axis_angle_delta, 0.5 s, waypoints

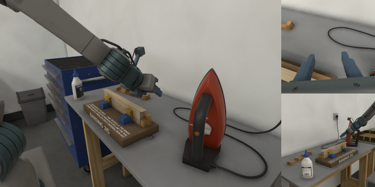R 537 -25 154, 77 24 -59, 35 -93 9, 52. Base. Camera 158 -468 364, 56 75 -34, 80 -60 -2

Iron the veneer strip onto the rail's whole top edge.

position: -1.5 -8.6 1.1; rotation: 0.18 -0.01 -0.98 33.5
